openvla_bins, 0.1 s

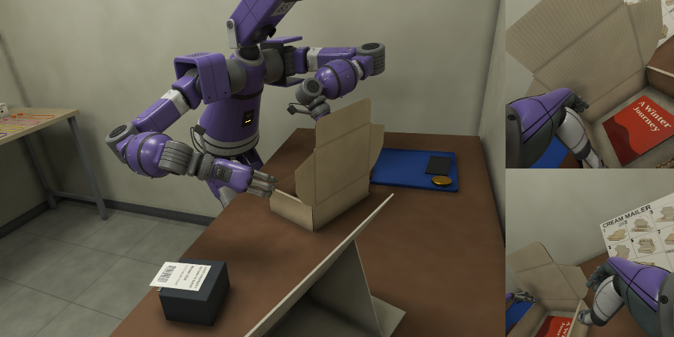R 28 25 917, 70 18 69, 64 27 -72, 45, tips 15 17 124, 21 77 126, 4 77 125, -13 77 122. L 253 -33 1133, 12 90 42, -64 -25 73, 96, tips 15 15 122, 21 -108 123, 4 -108 124, -12 -109 121. Base. Camera 611, -11 -90 -43

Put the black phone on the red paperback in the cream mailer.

128 128 128 128 128 128 119 128 128 128 128 128 128 128 128 128 128 128 128 144 121 138 128 128 128 255 128 128 128 128 128 128 128 128 128 128 128 128 128 128 128
